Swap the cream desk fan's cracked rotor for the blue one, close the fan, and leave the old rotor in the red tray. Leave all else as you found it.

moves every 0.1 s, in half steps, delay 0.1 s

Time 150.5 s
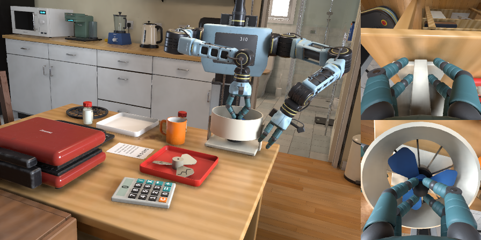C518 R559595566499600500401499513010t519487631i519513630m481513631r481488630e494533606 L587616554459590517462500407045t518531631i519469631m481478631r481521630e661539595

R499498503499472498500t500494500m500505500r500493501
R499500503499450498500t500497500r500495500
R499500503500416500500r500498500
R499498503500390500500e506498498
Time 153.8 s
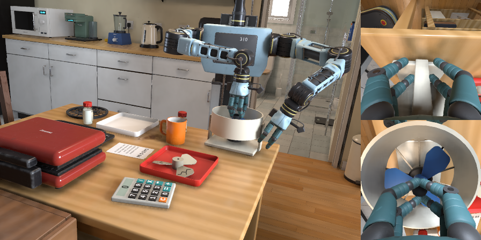C518 R559595566500600500442500418000t520494627i519502627m481506628r481496628e494533606 L587615553459590516462499407045t518531631i519469631m481486628r481529632e661539595

R496496500498634501500t498518490i500474480m500471479r500527480 Lm501507497r500469489
R491498495498636501500t498517491i500477482m500473481r500526482 Lm500509496r500473494
R493498492497632499500t498515492i500480485m500476484r500524484 Lm500508496
R494498491495616498500t498514493i500483488m500478487r500521487
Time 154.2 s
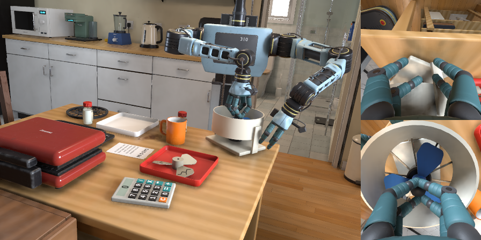C518 R559595567499600502405499470000t521494628i519501627m481505628r481495628e494533606 L588615554459590516463500407045t518531631i519469631m481500623r481520630e662539595

R499498496496596500500t498512495i500485490m500481489r500519489e500496500 Lm500505497
R499498498496564500500t498510496i500488493m500483491r500515492 Lm500507495
R499498498498538501500t498510496i500491495m500484492r500511494 Lm500508494r500494498
Rt498508497i500495497m500487494r500506496 Lm500510492
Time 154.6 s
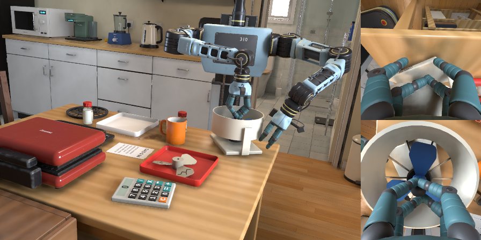C518 R559595566500600500400500509000t520491630i519500627m481509630r481499627e494533606 L588616554459590517462500407045t518531631i519469631m481505619r481514629e661539595

Rt498506498i500499499m500490496r500502499 Lm500510492
Rt498505499i500502501m500492497r500499500
Rt498504499i500503502m500494498r500497501 Lm500507494
Rt499503499i500505502m500495498r500496501
